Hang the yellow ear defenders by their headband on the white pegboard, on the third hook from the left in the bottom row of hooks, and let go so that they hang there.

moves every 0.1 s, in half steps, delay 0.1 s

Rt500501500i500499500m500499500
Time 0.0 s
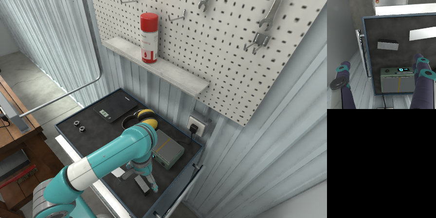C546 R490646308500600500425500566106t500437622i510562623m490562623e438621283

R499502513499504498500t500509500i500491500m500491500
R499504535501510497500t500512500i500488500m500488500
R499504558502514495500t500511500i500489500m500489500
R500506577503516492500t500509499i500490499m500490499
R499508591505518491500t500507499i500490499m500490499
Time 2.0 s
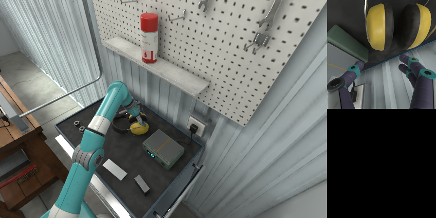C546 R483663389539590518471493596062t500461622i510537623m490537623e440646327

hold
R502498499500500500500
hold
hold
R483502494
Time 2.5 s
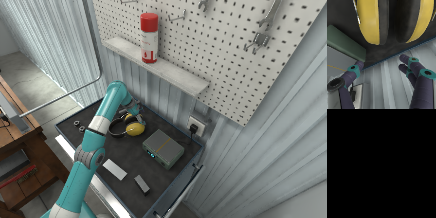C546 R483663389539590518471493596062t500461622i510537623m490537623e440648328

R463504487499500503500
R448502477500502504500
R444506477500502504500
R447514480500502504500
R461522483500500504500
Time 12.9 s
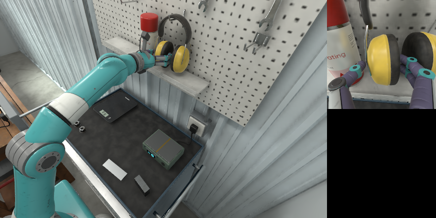C546 R502578392559520578580497440055t500465622i510534623m490534623e433588296

R475500454
R468500446
R461500440t500496500i500504500m500504500
R461498438t500493500i500506500m500506500
R464500441t500494500i500506500m500506500
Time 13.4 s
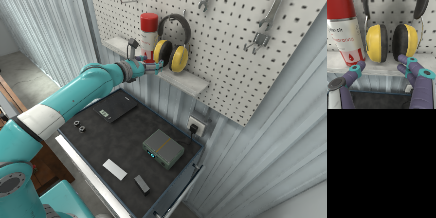C546 R494578379559519578580497440058t500463622i510536623m490536623e425584284

R469500450
R476500460
R485500478
R495500493
hold
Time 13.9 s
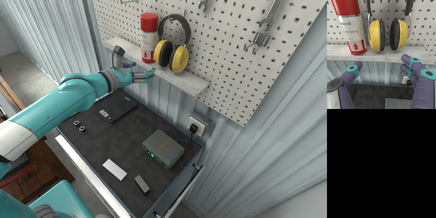C546 R487578369559519578580497440067t500459622i510540623m490540623e417582272

hold
hold
hold
hold
hold
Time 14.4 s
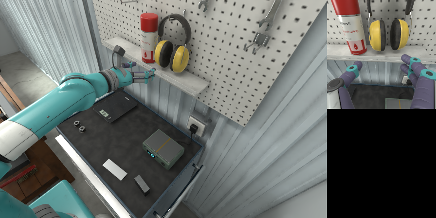C546 R487578369559520578580497440067t500459622i510540623m490540623e417582272

hold
hold
hold
hold
hold
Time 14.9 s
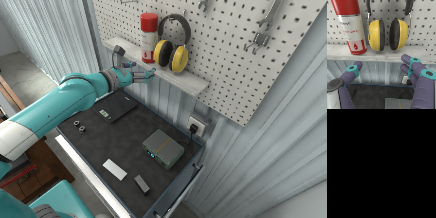C546 R487578369559520578580497440067t500459622i510540623m490540623e417582272

hold
hold
hold
hold
hold
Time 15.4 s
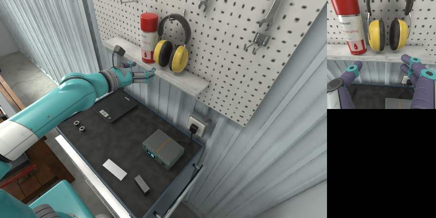C546 R487578369559520578580497440067t500459622i510540623m490540623e417582272

done
